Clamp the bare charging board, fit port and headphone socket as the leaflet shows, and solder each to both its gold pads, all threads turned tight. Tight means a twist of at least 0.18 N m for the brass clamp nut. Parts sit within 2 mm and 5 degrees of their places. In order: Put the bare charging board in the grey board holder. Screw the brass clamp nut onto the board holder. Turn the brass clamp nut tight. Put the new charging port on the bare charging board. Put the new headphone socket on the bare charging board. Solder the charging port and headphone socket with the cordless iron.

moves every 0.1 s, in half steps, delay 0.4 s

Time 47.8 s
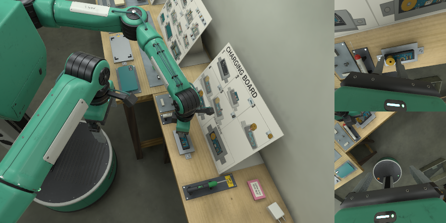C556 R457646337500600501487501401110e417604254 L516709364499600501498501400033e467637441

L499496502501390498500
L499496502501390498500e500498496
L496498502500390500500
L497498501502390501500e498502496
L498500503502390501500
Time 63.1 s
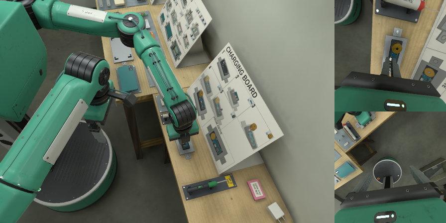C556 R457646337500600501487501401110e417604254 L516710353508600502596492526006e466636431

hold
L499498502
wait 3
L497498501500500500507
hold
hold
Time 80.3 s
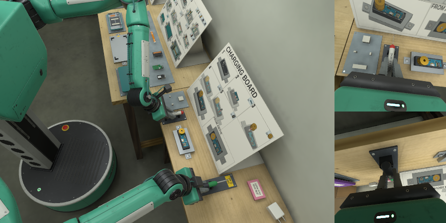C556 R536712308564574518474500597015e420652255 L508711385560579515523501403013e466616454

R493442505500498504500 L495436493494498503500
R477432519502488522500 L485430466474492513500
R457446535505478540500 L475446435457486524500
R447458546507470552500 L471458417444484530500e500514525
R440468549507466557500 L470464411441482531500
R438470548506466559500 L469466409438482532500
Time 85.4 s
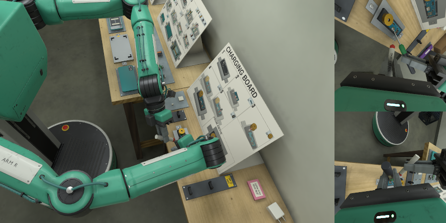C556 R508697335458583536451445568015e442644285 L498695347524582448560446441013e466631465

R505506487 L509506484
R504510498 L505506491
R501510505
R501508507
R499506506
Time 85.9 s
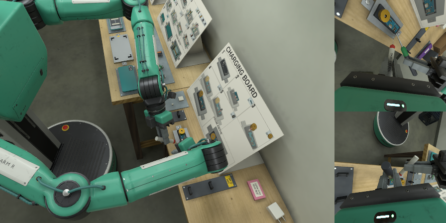C556 R508695331458583536451446568015e442642284 L500695344524582448560446441013e466632461

hold
hold
hold
R496498502 L502504501
R496496502 L503508502e500504496
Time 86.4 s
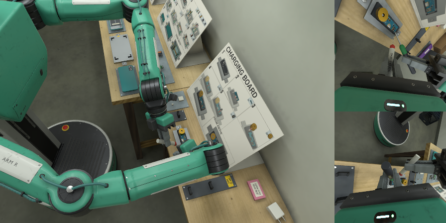C556 R510697331458583536451446568015e443643286 L500696343524582448560446441013e467632460

R497496505 L505508503e500504496
L505504503e501500494
R495500504e504502509 L503502502e500506496
R496500502 L502500501
hold
R497500501
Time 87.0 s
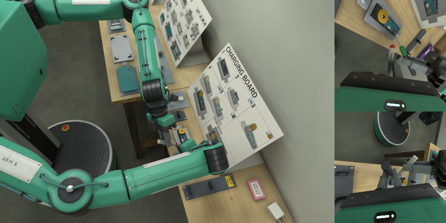C556 R510697332458583536451446569015e443643286 L501697343524582448560446441013e467632460

hold
hold
hold
L494492499
L489486499
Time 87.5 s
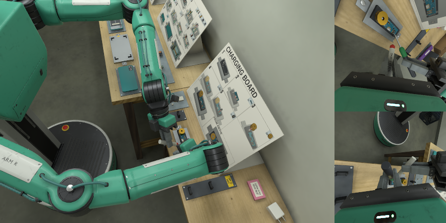C556 R510697332458583536451445568015e443643286 L502698343524582448560446441013e467633460

R497498498 L488484498
R497498494 L490486501
R497490489 L493490501
R493484492497504501500 L494492503500504500500
R485482503498518499500 L492492514500518500500
R473484515500534500500 L493490528500534500500
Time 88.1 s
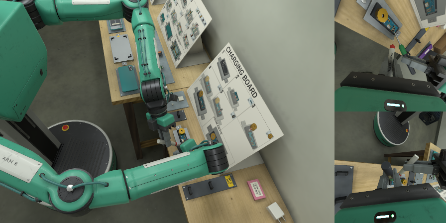C556 R510698331458583536451445568015e443643286 L500696343524582448560446441013e467632460

R467486525500546500500 L494490535500546500500
R466488531500552500500 L496490539500552500500
R469490535503554499500 L497494542499554502500
R470494536503554499500 L500496544499554502500
R474498538502554501500 L502500540498554499500e497530505
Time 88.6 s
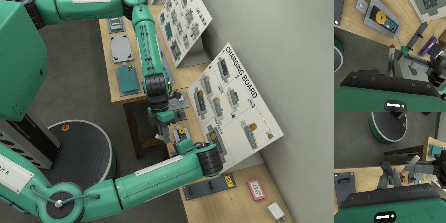C556 R505694333466584543467447578015e437642274 L499694347512582445546446430013e466633466

R478500538500554500500 L505502540498554499500e499524493
R482502536500548500500 L506504533500548500500e502524480
R485502531500538500500 L507504527500540500500e503514479
R492502518502522501500e497500494 L504504518500524500500e500512484
Re500496500 Le500506491
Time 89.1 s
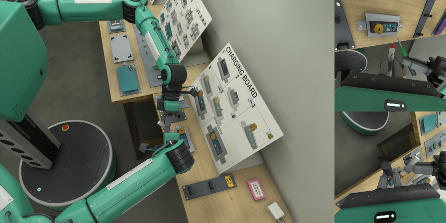C556 R499694342491583554508446584015e427644260 L500694358484582445508446416013e464641470

L497498501
hold
hold
hold
R504506505498500499500 L502504501
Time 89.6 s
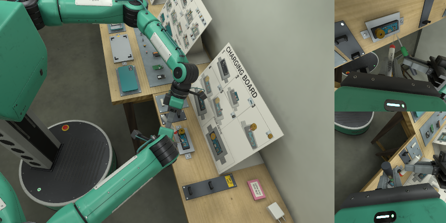C556 R497694346501583556523446581015e424642257 L501694362474582449492446416013e465643468

R511516509 L503508502
R509516508 L503506502
R505508503
R500502500501502498500 L497498501
R497500501
hold
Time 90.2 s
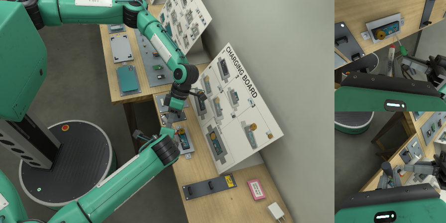C556 R499697347501583555523446581015e426644259 L502696362474582449492446416013e465644467

hold
R498498499 L500504500
R498496499 L502508497
R499496497 L505508496
R500496496 L504504498
R499498497 L501502498
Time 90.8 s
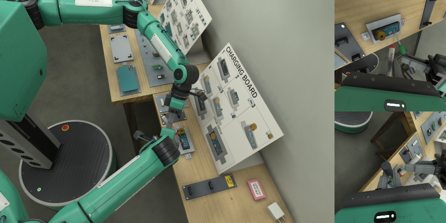C556 R499697347502583556523445581015e425644259 L502696362474582449492446416013e465644467

R499500497 L501500498
R498500499 L500500500
hold
hold
hold
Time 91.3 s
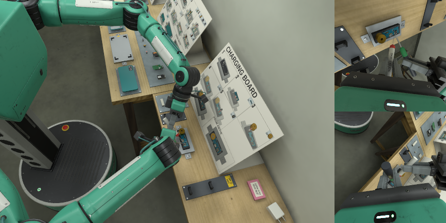C556 R499697347501583556523445580015e425644258 L503698361474582449492446416013e465645465

hold
L494492503
L491486508
R498498503 L491484508
R496496507 L492486507
R493490505497500501500 L494490503
R487484502 L495492501
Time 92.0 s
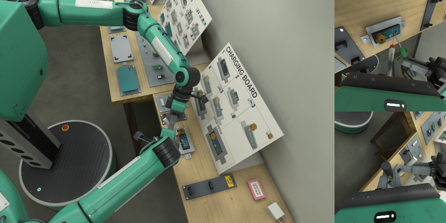C556 R499697347501583556523445580015e425644258 L503697361474582449492446416013e465645467

R484482507 L491494511
R484486516 L488494521e496494519
R488494521 L491500525
R494504522 L494506519
R501510514 L497506510
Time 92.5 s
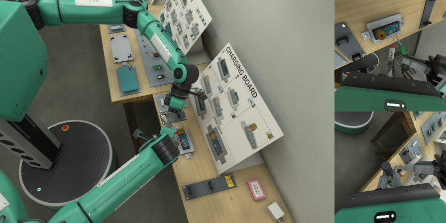C556 R498696347501583555523446581015e425643258 L502695362474582449492446416013e464644469

R505512507
R502508504
R501506503
hold
hold
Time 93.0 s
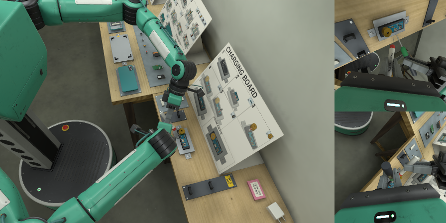C556 R497696351501584555523446581015e426643259 L500696367474582449492446416013e463644472

R498500499500500500500
hold
R497498501
L500504500
R498496499 L502508497
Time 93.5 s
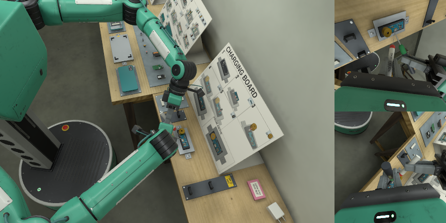C556 R497697352502583555523446581015e427644260 L500696367474582449492446416013e463644472

R499496497 L503508495
R500498496 L504504498
L501502498
L501500498
R500500500
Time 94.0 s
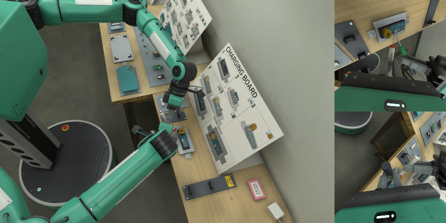C556 R498697352501583555523446581015e427644260 L501697366474582449492446416013e464644471

hold
hold
hold
hold
L494494503
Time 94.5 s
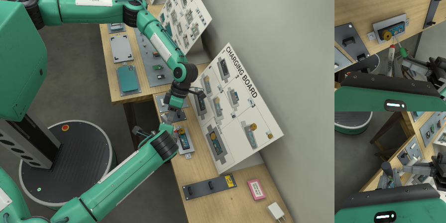C556 R498697351501583556522445581015e427644260 L501698365474582449492446416013e464645471

L491488508
R496498502 L491484508
R494498506 L493486505
R491490504 L494490503
R487484502
R491486500 L497496501
L497496501
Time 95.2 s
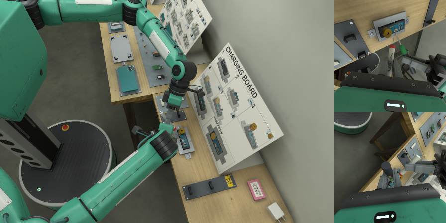C556 R497697352502583555523446581015e427644260 L500696367474582449492446416013e463644473

hold
hold
R492472498 L493472505501498498500
R494452490498498496500 L489450512504496493500e500464516
R519462463487494479500 L497462521515486478500
R552492433477490464500 L507496529527476465500
